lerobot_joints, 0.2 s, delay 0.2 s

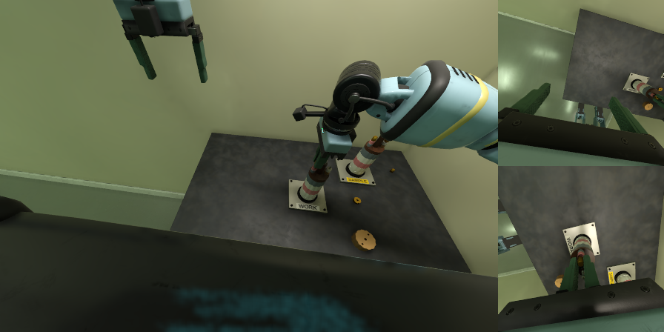R joints 104 36 -85 106 -89 95 -19, 444 -143 200, 0 0 -100, 100 -2 0, 12. L joints 141 36 -107 86 119 -98 48, 484 217 395, 0 0 -100, 0 -100 0, 110. Torso joints 489. Base. Camera 125 10 556, 61 8 -79, 13 -99 0
{"right_j1.pos": 104.0, "right_j2.pos": 35.7, "right_j3.pos": -84.9, "right_j4.pos": 106.3, "right_j5.pos": -88.6, "right_j6.pos": 94.7, "right_j7.pos": -18.5, "right_grip.pos": 11, "left_j1.pos": 141.5, "left_j2.pos": 35.8, "left_j3.pos": -107.2, "left_j4.pos": 86.1, "left_j5.pos": 119.1, "left_j6.pos": -97.7, "left_j7.pos": 47.8, "left_grip.pos": 100, "t1.pos": 489.2, "forward.pos": 0.0, "left.pos": 0.0, "turn_left.pos": 0.0}

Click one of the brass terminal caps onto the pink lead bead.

{"right_j1.pos": 103.4, "right_j2.pos": 35.8, "right_j3.pos": -85.2, "right_j4.pos": 106.4, "right_j5.pos": -89.2, "right_j6.pos": 94.2, "right_j7.pos": -18.5, "right_grip.pos": 0, "left_j1.pos": 141.5, "left_j2.pos": 35.8, "left_j3.pos": -107.3, "left_j4.pos": 86.1, "left_j5.pos": 119.1, "left_j6.pos": -97.7, "left_j7.pos": 47.8, "left_grip.pos": 100, "t1.pos": 489.2, "forward.pos": 0.0, "left.pos": 0.1, "turn_left.pos": 0.0}
